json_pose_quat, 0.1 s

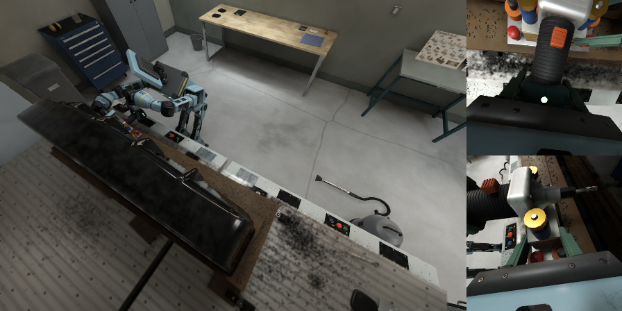R 621 -106 309, 0 78 -62, 100 0 0, 56. L 503 -35 342, 31 -4 -95, -13 -99 0, 70. Base. Camera 940 1163 1383, -44 -25 -87, -50 87 1
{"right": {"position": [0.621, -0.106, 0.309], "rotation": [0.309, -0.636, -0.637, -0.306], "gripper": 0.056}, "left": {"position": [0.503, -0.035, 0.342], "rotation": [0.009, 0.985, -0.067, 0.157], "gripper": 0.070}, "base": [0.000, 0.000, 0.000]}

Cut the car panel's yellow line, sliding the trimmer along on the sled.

{"right": {"position": [0.624, -0.121, 0.307], "rotation": [0.308, -0.639, -0.636, -0.304], "gripper": 0.016}, "left": {"position": [0.511, -0.045, 0.343], "rotation": [0.007, 0.985, -0.066, 0.158], "gripper": 0.060}}
